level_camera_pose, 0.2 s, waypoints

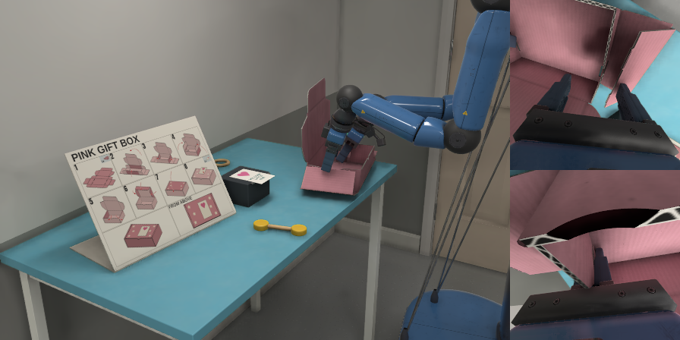R 290 677 1902, -45 88 17, -35 0 -94, 6. L 218 599 1665, -19 94 30, -34 22 -91, 78. Base. Camera 697, -1 35 94, 100 2 0
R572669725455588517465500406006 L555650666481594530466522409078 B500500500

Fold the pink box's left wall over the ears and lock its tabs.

R573674726455588517464500407000 L554651667482594530466523409078
